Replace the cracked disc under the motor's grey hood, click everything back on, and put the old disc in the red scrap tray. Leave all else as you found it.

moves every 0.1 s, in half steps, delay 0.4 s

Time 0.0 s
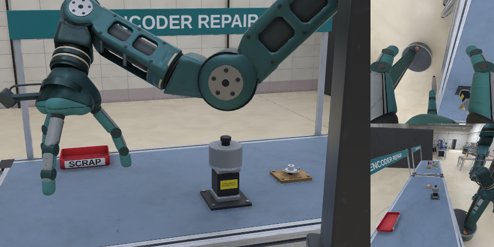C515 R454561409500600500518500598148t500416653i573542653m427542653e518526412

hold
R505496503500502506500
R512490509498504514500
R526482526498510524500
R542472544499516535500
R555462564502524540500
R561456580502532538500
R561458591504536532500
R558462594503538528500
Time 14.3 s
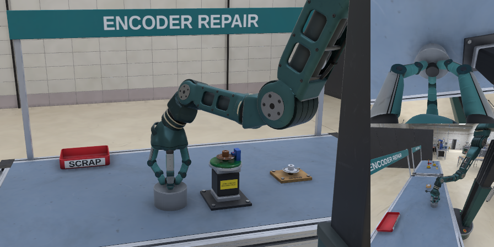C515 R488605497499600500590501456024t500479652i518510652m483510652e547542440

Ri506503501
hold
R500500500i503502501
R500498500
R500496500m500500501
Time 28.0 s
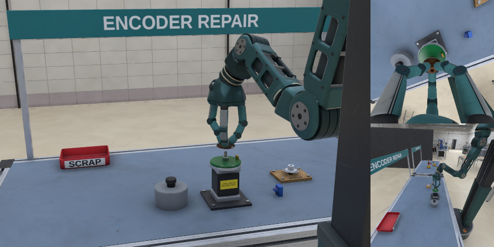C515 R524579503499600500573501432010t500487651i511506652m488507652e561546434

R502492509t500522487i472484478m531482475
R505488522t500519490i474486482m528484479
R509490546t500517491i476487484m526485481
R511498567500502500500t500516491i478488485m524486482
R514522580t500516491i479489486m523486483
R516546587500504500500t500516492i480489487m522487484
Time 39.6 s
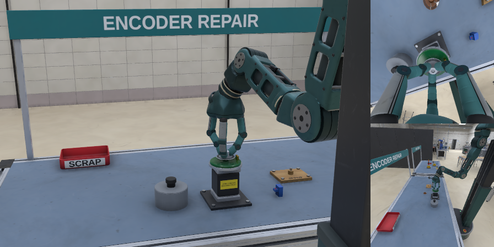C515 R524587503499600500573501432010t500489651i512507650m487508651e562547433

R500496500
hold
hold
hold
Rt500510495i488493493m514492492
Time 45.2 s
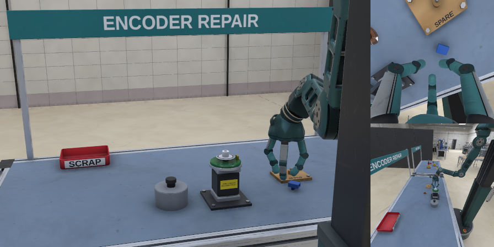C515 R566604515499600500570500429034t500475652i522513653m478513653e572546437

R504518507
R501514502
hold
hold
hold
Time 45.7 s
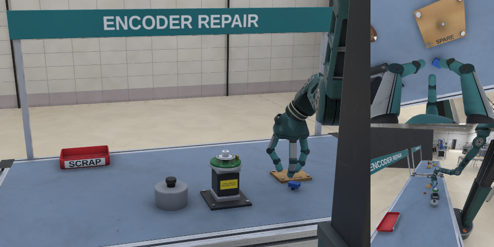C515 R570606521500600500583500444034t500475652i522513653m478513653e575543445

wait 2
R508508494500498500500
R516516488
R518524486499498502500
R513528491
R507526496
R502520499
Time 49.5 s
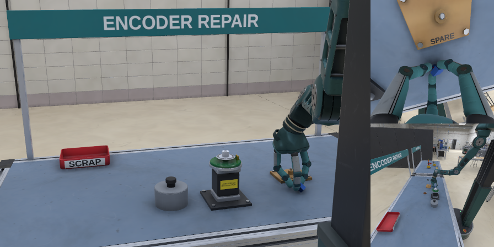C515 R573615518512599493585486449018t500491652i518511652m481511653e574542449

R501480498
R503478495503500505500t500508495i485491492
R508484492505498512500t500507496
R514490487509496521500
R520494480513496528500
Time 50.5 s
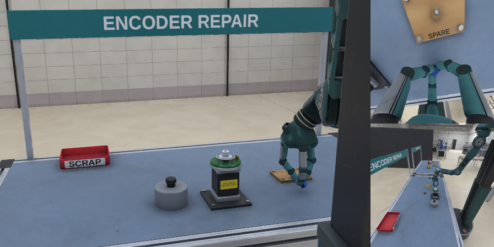C515 R576611515498600499587501450011t500496650i516509651m483510652e577544443

R522498479516494533500
R522498479514496535500
R520498478514496535500
R518500480515496531500
R517502482512496526500
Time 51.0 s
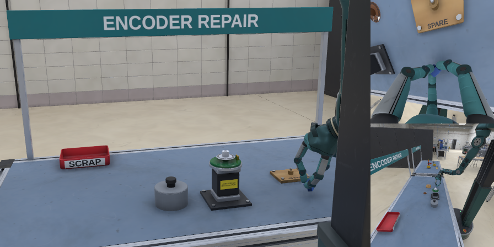C515 R581610509464592515582539458011t500496650i516509651m483510652e585544439

R511508489508498517500
R503514495502498507500
R499518498
R498514499t500505497i486492493m515492492
R498508499t500502499i493496497m507496497
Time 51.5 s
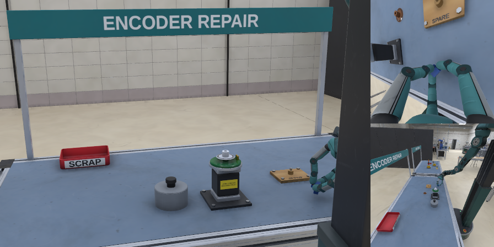C515 R585609505441578523570563466011t500496650i516509651m483510652e595540443

R500504500500500500500t500499500i501500500m500500501
Rm499501500
Rt500499500i501501500m499501500
Rt500498500i501501500m498501499
Rt500496500i503502500m497502500
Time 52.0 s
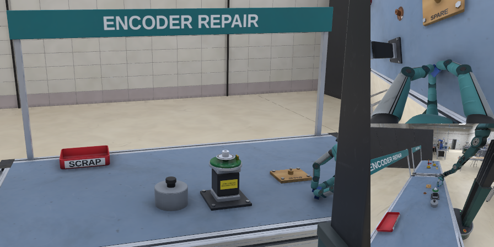C515 R585613504439575524568566468012t500496650i517510652m483510652e600536448

Rt500484501i509505500m492505500
Rt500483501i507504500m493504500
Rt500487501i504502500m497502500
Rt500494501i500500501m501500500
Ri498499501m503498501
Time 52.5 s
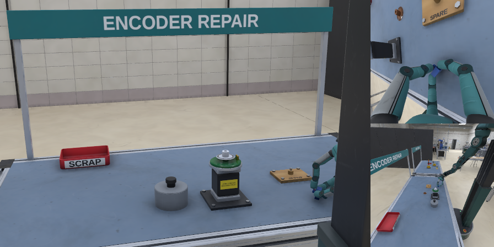C515 R585613504439575524568566468020t500491651i520511652m479512652e601536449

Ri497498500m504498500
hold
hold
R500488500
R500476500
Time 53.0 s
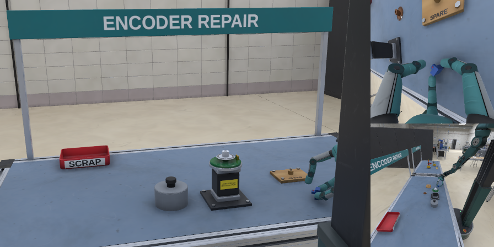C515 R585613504439575524568566468037t500475652i524514653m476514653e601536449

R500472500499504498500
R498474499495510495500
R496480499488518491500
R496488499485526488500
R498492499483530487500
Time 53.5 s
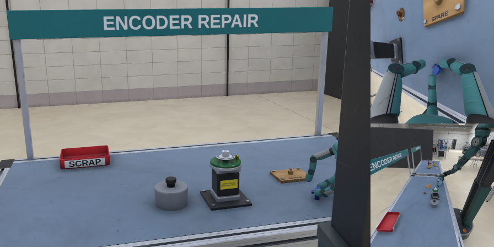C515 R585610504439575524568566468034t500475652i523513652m478513652e598538446

R498492499483530487500
R499492502483530485500
R498492501483530485500
R498494499483532485500
R498494499483532485500
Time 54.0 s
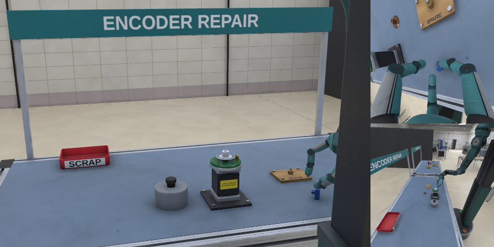C515 R585606504452584525565553446034t500475652i523513652m478513652e584546431

R498494501483530485500
R498494501483530485500
R498494499483528487500
R498496499485526488500
R498498501485526488500
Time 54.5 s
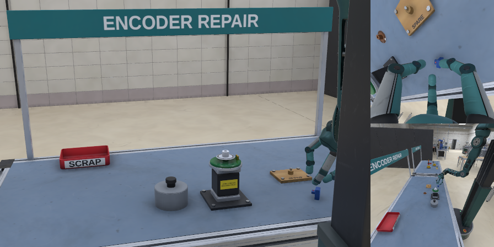C515 R585605504468592522554537424034t500475652i522513652m478513652e576548424

R498502501485526488500
R498506501485528488500
R498508499483528485500
R498506501483528485500
R498506501485526488500t500502500i498499500m502499500
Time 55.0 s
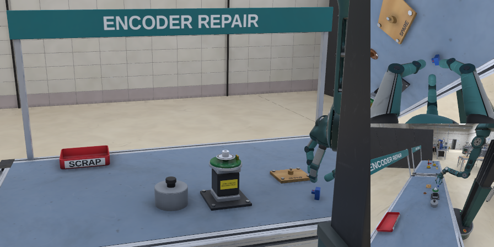C515 R585603504486598513534517408034t500475652i522513652m478513652e572549420

R499510502491516494500t500502499i497498499m503498499
R500512500497506497500t500507498i492495497m508495497
Rt500501500i499499500m501499500
Rt500504499i495497498m506497498
R500500500t500497501i503502502m496502502
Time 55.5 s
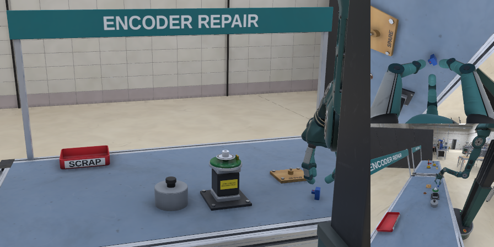C515 R585605504499600501512501401032t500476652i522512652m479512652e572549422

hold
hold
R498510499
R498518499
R498524499
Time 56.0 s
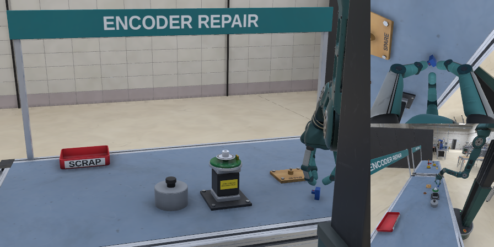C515 R585607504500600500511500401024t500479652i518510651m483510651e572549422

R498524499500498500500t500502500i498499500m503498500
R498522499t500504500i496497500m505497500
R500516500
R500510500t500504501i495497500m505497500
Rt500504501i495497500m505497500
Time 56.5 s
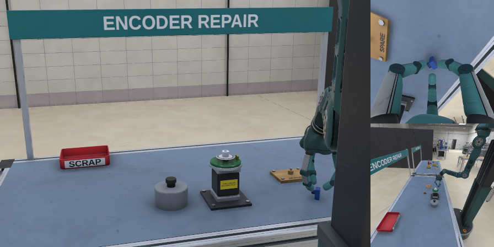C515 R585611504500600500511500401029t500477652i520512652m480512653e572549422

R500500500t500505500i495497500m505497500
Rt500502499i498499499m502499499
Rt500508496i489494494m511494494
Rt500515492i481489487m519489487
Rt500520489i476486483m524486483
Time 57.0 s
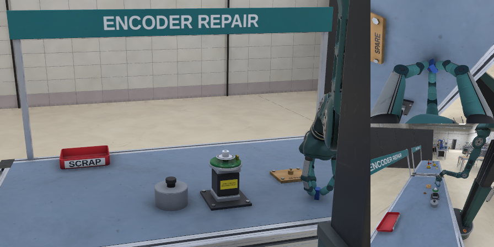C515 R585614504500600500512500401017t500483653i515508653m486508654e572549422

hold
R500498500t500518490
R498488499m522487485
R496474501500498500500
R479454501500490500500
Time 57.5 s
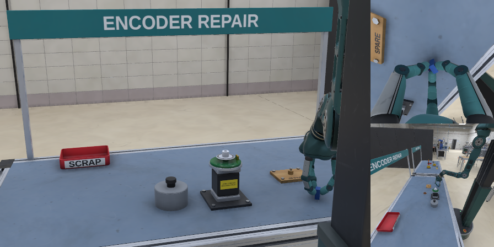C515 R585614504500600500512500401013t500485652i513508652m488507652e572549422

R461438500500484500500
R440428501500478500500
R425428501500472500500
R415432502500468500500
R413436502499466502500
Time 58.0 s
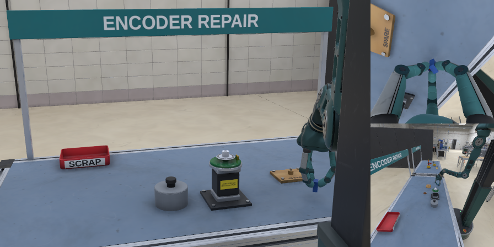C515 R580605504500600500518500402013t500485652i513508652m488507652e571549422

R410440503499466502500
R408444502498466501500
R404448501498466499500
R404456501499468502500
R411470501499474502500
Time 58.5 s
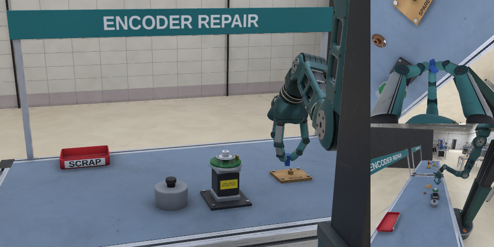C515 R561589504500600501542500409013t500485652i513508652m488507652e570549424

R423484500499482502500
R446502500499488502500
R471518501499492502500
R489520501
R498516499
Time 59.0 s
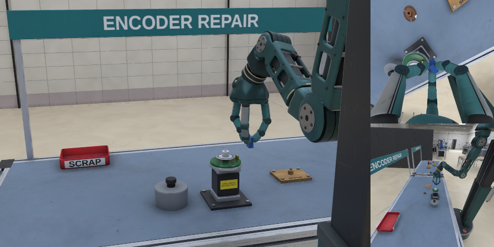C515 R535577505500600500566500425013t500485652i513508652m488507652e564547434

R500508500t500517491m523488485
Rm523488485
Rm523489485
Rm523489485
Ri476486483m523489485
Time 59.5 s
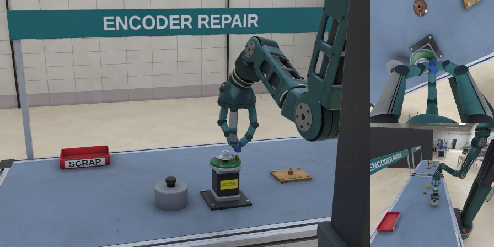C515 R531581505500600500569500427013t500485652i513508652m488507652e563547434

Rm523489485
Rm523489485
Ri476486484m523489485
Rt500520488i472484479m526487481
R501502498t500525484i467481472m532483474
R501504498502500501500t500526483i466480471m533483473
R501510498m533483473
R501514498m533483473
R501516498m533483474
R498518499t500525485m533483474
R500518500m533484473
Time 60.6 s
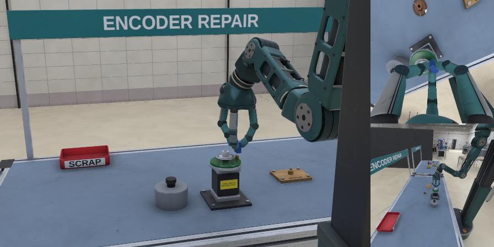C515 R531582505499600501569501427012t500486651i513508652m489507651e564547432

R500520500m533484473
R502516501m533484473
Rm533484474
Rm533484474
Rm533484474
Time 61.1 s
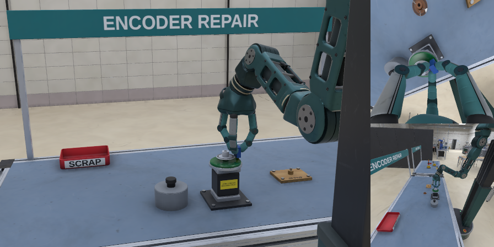C515 R531585504499600501569501427011t500486651i513508652m489507651e564547431

R502512501m533484474
R502524501m533484474
R502538501m533484474
R502548499t500526483i467481473m532481473
R502554501
R502556501
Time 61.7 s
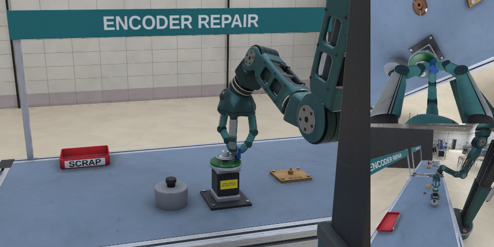C515 R531585504499600501569502427011t500486651i513508651m489507651e564547431

R495506511498500499500
hold
R494510513
hold
hold
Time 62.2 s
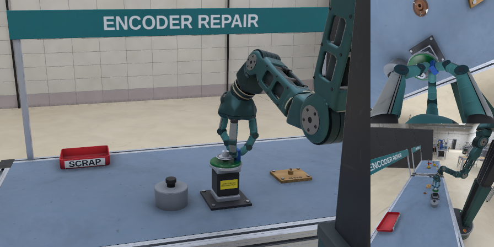C515 R531587504498600504569504427011t500486650i513507650m489507650e564547431

R498506508
R500502506499500498500
R501498502497500497500
R502494501
hold
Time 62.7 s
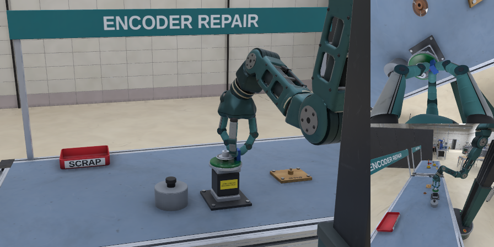C515 R531587504498600503568503427011t500486650i513508651m489507651e564547431

R502494501500500500500
hold
R502496501
hold
hold
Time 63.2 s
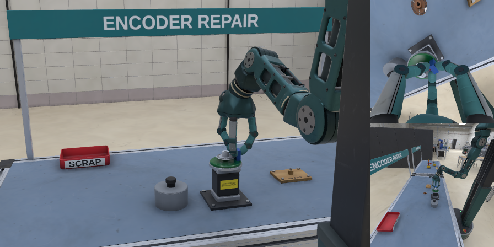C515 R531587504499600501568501427011t500486650i513508651m489506651e564547431

Rt500513494i481489489m518490489
Rt500501500i499500500m501500500
Rt500499500i501500500m499500500
Rt500499499i501501499m499500499
Rt500499499i501501499m499500499
Rt500498499i502501499m499501499
Rt500497500i503502500m498501500
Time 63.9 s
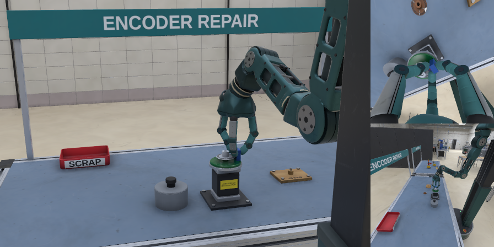C515 R531586504499600501568501427015t500484652i515509653m487507652e564547431

Ri502501500m498501499
Rt500499500
Rt500499500i501501500m497502500
Rt500498501m496502501
Rt500497502
Rm498501501
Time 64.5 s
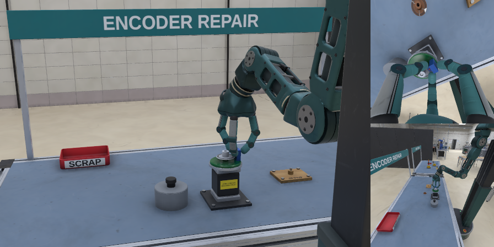C515 R531586504499600501568501427022t500481651i518511652m485509651e564547431

Rt500498501i501501501
Rm499501501
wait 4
R500488500
R498474499t500497500i502501500m498501500
R490462499500498500500t500495500i504502500m496502500
R478460496500494500500
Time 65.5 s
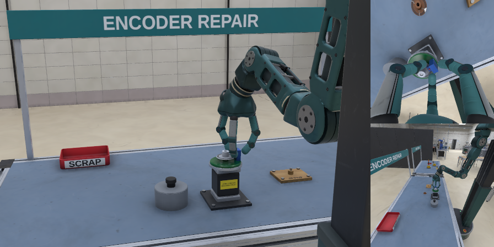C515 R531586504499600501568501427030t500477653i520512653m480512653e564547431

R451466491500490500500
R423478486500484500500
R403498483498480499500
R395514482498476499500
R395530482500474500500
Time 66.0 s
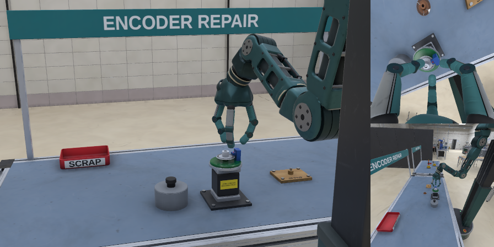C515 R528578504499600501570501429038t500472653i523514653m477513653e563547433

R401542482500474500500
R413558483500478500500
R429568487499480502500
R455566492499486502500
R478554496499490502500
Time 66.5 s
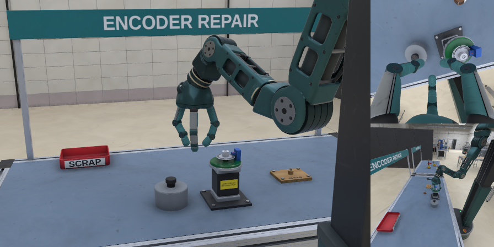C515 R502581499500600500583500445039t500472653i524514653m476514653e554544438

R494536500
R500522500
hold
hold
hold
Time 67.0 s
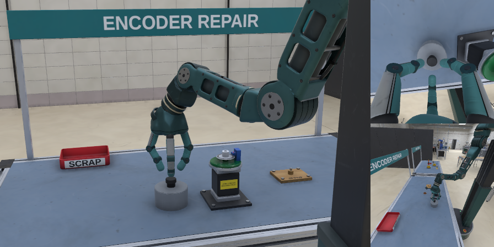C515 R489597497501600499590499457039t500472653i524514653m476514653e547542440

hold
hold
R499510502
R501518504
R501524502
R499524502502502501500t500503500i497498500m503498500
